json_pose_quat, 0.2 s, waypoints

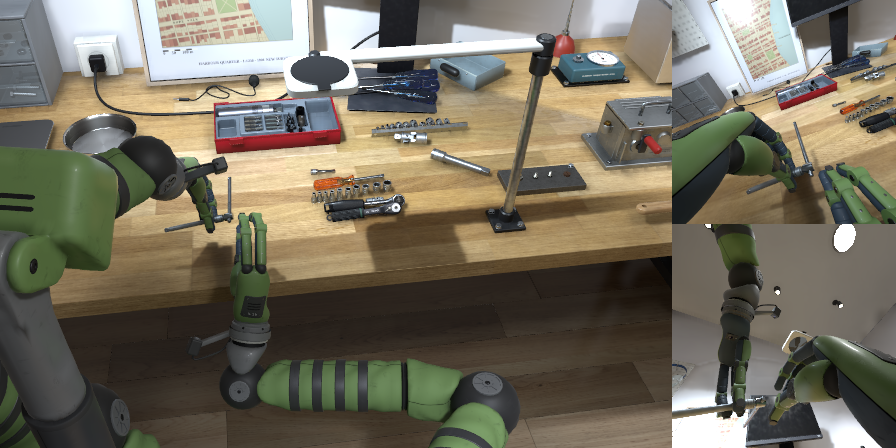R 422 254 904, 68 67 30, 2 -43 90, 24, tips 15 21 147, 23 61 144, 6 61 144. L 399 311 908, 22 -9 -97, -65 -76 -8, 5, tips 14 -31 147, 23 -50 144, 6 -52 144. Camera -140 -351 1628, 60 45 -66, 60 -80 0
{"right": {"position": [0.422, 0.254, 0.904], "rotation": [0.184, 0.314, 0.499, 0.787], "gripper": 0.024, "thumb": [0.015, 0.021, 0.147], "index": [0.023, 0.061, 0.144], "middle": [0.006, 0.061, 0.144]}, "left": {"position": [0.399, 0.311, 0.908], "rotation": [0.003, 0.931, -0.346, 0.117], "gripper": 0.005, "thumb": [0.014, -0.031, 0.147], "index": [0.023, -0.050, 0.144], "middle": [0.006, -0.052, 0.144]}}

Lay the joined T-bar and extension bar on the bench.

{"left": {"position": [0.405, 0.314, 0.909], "rotation": [0.003, 0.930, -0.348, 0.117], "gripper": 0.000, "thumb": [0.015, -0.043, 0.146], "index": [0.022, -0.043, 0.141], "middle": [0.006, -0.047, 0.141]}}
